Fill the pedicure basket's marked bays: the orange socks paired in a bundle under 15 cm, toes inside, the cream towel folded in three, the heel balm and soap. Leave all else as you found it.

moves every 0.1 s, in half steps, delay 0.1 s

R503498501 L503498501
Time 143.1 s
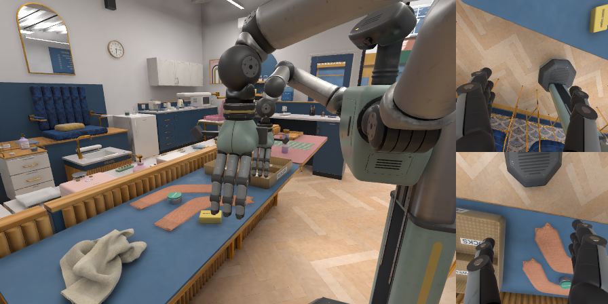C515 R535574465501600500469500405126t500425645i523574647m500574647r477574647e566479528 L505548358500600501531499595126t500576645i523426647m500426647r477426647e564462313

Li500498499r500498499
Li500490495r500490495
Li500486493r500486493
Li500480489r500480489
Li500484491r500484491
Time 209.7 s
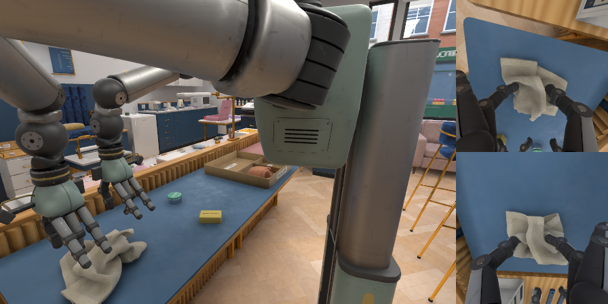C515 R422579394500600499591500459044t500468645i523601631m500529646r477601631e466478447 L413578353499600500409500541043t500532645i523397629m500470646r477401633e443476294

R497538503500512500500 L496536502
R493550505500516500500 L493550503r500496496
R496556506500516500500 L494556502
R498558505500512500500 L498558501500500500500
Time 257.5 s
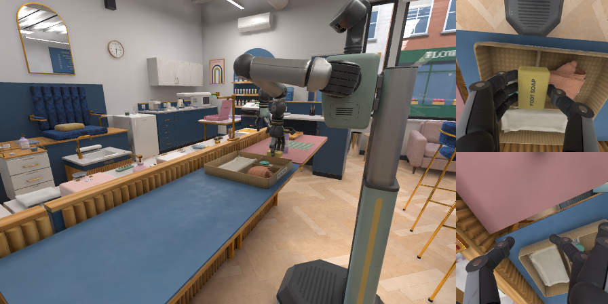C515 R557564618500600499561500421059t500461645i523602629m500537646r477603629e626466630 L566582543499600499446499416043t500532645i523471647m500471646r477471647e521479496

L533562543
L512564512502500499500
L501552497
L500538496
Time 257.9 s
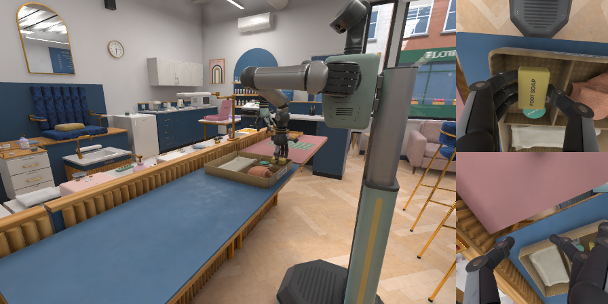C515 R557564618500600499561500421059t500461645i523602629m500537646r477603629e626465630 L570594549500600499446499416043t500532645i523471647m500471646r477471647e525487503

L501530497
L501526497e499530498
L501520497
L499514498
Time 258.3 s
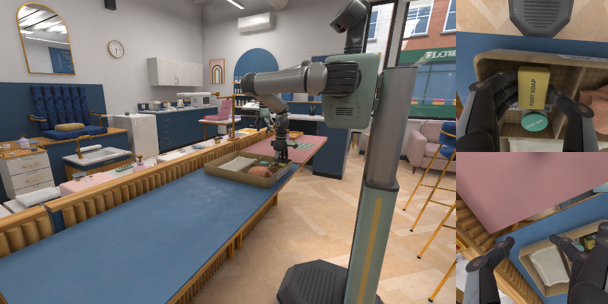C515 R557563618500600499561500421059t500461645i523602629m500537646r477603629e626465630 L570601549500600500446500416043t500532645i523471647m500471646r477471647e526494504

hold
L500500496
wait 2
Lt500492498i500504499m500505499r500504499
Lt500499500i500501500m500501500r500501500
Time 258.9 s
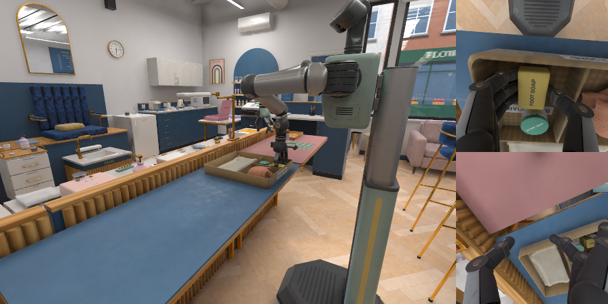C515 R557564618500600499561500421059t500461645i523602629m500537646r477603629e626465630 L570602549500600500446500416044t500533645i523470647m500470646r477470647e526495504

Lt500501500i500499500m500499500r500499500
L501500497t500501500
Lt500501500i500499500m500499500r500499500
Lt500501500i500499500m500499500r500499500
Lt500505500i500495500m500495500r500495500
Lt500508500i500493500m500493500r500492500
Lt500506500r500493500
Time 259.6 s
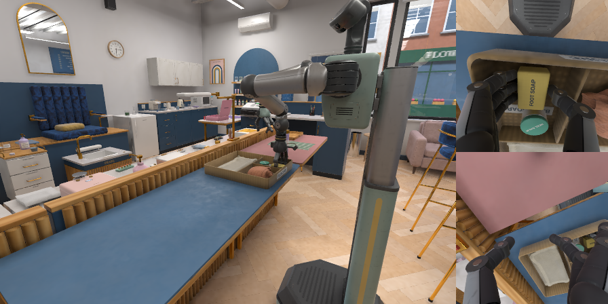C515 R557564618500600499561500421059t500461645i523602629m500537646r477603629e626465630 L570602549500600500446500416053t500537645i523466647m500466647r477466647e526495504

Lt500503500
hold
hold
L501490497
L501474497
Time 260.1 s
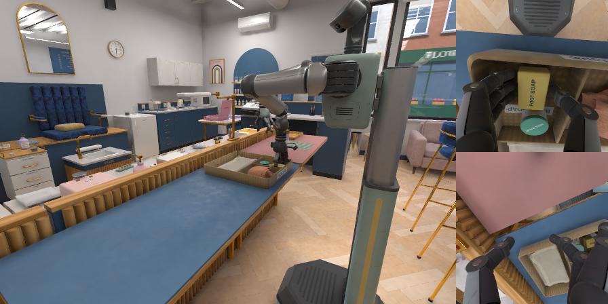C515 R557563618500600499561500421059t500461645i523602629m500537646r477603629e626465630 L570602549500600500446500416059t500540645i523462647m500463646r477462647e526495504

L498450496
L496424495
L491410489e490434482
L481410480e491408473
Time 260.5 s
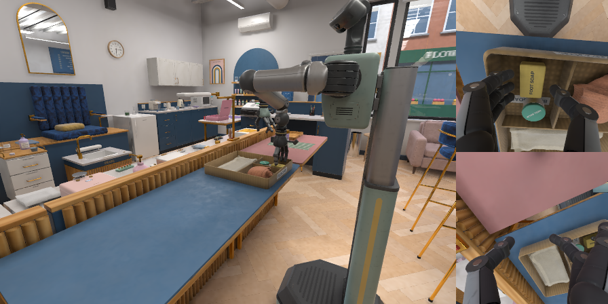C515 R557564618500600499561500421059t500461645i523602629m500537646r477603629e626465630 L569589549500600500446500416059t500540645i523462647m500462646r477462647e524484501

L471412473e488414462
L465414467e483432449
L465420467e486432445
L465426469e495424446
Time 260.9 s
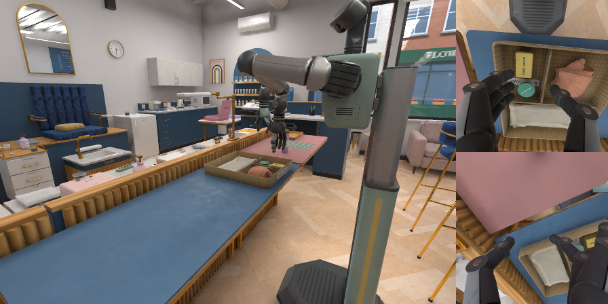C515 R557563618500600499561500421059t500461645i523602629m500537646r477603629e626465630 L563571543500600500446500416059t500540645i523462647m500462646r477462647e520467490

L471436473e500438454
L481452480
L488468486
L492486492
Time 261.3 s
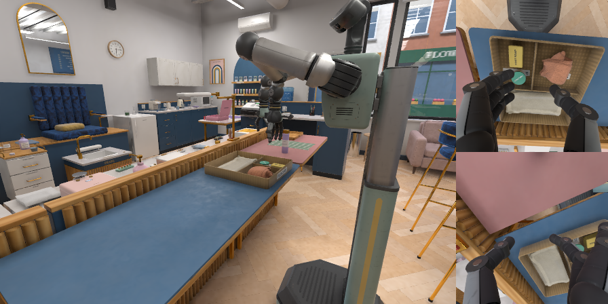C515 R557563618500600499561500421059t500461645i523602629m500537646r477603629e626465630 L558559538500600501446500416059t500540645i523462647m500462646r477462647e520458483

hold
hold
hold
hold
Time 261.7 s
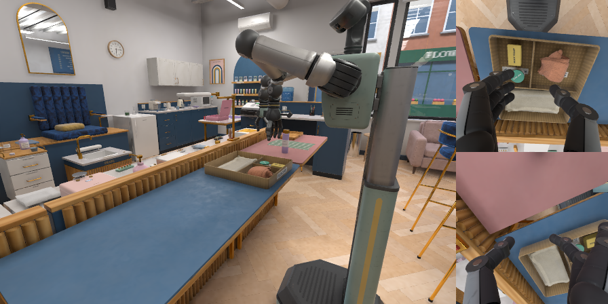C515 R557564618500600499561500421059t500461645i523602629m500537646r477603629e626465630 L557557538500600500446500416059t500540645i523462647m500462646r477462647e520457481

hold
L501500493
hold
L500500496
hold
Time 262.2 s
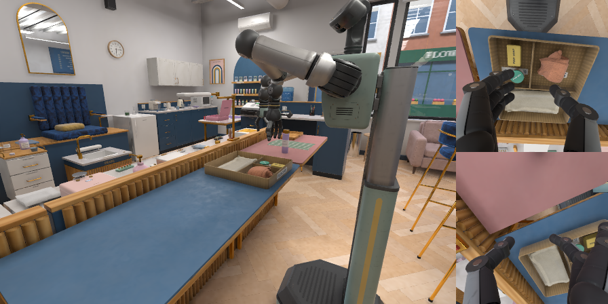C515 R557563618500600499561500421059t500461645i523602629m500537646r477603629e626465630 L557557537500600500446500416059t500540645i523462647m500462646r477462647e520457481

hold
hold
hold
hold
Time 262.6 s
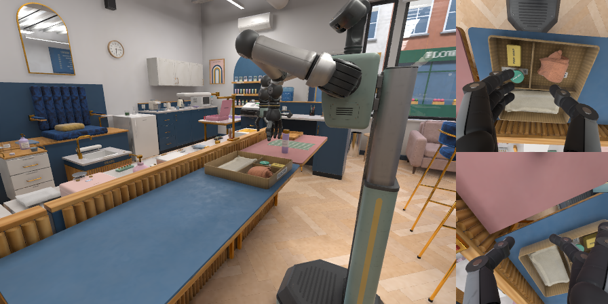C515 R557563618500600499561500421059t500461645i523602629m500537646r477603629e626465630 L557557537500600500446500416059t500540645i523462647m500462646r477462647e520457481

hold
hold
hold
hold
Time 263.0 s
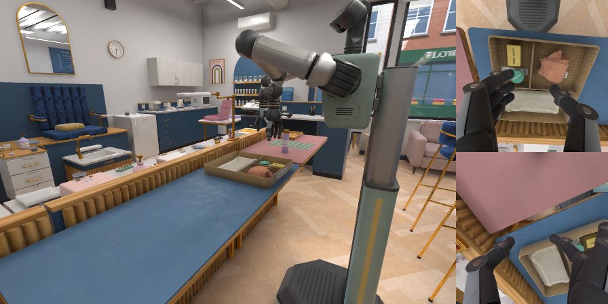C515 R557563618500600499561500421059t500461645i523602629m500537646r477603629e626465630 L557557537500600500446500416059t500540645i523462647m500462646r477462647e520457481

done
